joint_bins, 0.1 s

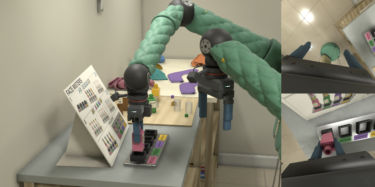R joints 119 -4 -113 90 121 -68 83, 651 300 91, 0 -1 -100, -3 -100 1, 36. L joints 110 97 -76 134 113 -116 77, 395 518 236, 0 0 -100, 57 -82 0, 110. Torso joints 493. Camera 370 1767 642, 18 -95 -26, -98 -18 -1

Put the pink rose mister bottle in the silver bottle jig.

126 128 127 129 125 130 129 1 128 128 128 128 128 128 128 255 129
